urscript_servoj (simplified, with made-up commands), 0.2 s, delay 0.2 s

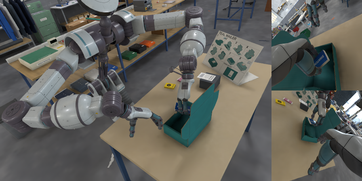R joints 73 72 -51 120 86 -58 -20, 610 -283 993, 8 -5 -100, 50 87 0, 119, tips 21 -14 152, 30 130 153, 6 130 155. L joints 115 41 -106 111 77 -39 7, 666 -2 945, 8 3 -100, -38 92 0, 48, tips 20 -22 153, 29 -93 155, 6 -88 154. Torso joints 475. Base. Camera 1049 -662 1673, -61 52 -60, 73 67 -17
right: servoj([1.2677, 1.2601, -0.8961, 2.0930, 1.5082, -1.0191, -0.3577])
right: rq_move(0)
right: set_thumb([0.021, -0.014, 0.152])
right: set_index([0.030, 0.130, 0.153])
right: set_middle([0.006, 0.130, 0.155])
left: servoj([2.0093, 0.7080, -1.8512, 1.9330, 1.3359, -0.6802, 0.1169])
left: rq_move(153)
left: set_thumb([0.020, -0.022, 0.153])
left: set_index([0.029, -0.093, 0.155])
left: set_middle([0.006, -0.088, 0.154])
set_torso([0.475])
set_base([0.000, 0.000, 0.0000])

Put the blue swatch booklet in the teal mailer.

right: servoj([1.2683, 1.2602, -0.8954, 2.0956, 1.5066, -1.0185, -0.3549])
left: servoj([1.9599, 0.5926, -1.8468, 1.8616, 1.1691, -0.6797, 0.2311])
left: rq_move(184)
left: set_thumb([0.021, -0.035, 0.151])
left: set_index([0.029, -0.085, 0.153])
left: set_middle([0.006, -0.085, 0.154])
